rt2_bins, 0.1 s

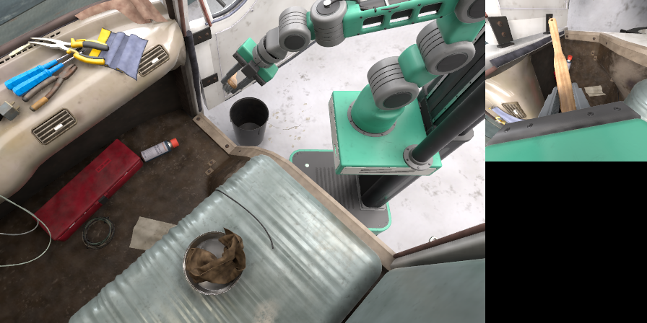R 526 11 1145, 61 -4 -79, -70 45 -56, 29. Camera 452 592 1877, 4 -41 -91, -100 -3 -3

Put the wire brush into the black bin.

0 127 106 124 142 127 102 255
